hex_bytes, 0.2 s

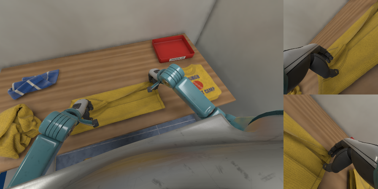R 64 531 355, 0 100 0, -31 0 95, 37, tips 15 21 124, 21 72 126, 4 73 125. L -246 525 182, 1 100 0, 26 0 -97, 37, tips 16 -21 124, 21 -73 125, 4 -72 125. Base. Head -18 61. Camera 565, 0 88 48, 100 0 0

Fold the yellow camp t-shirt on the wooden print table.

82282C75C8BC8008009E68008008008008008008008008008197927627437FA7FF9E7800800800800800800800800800800800800800800
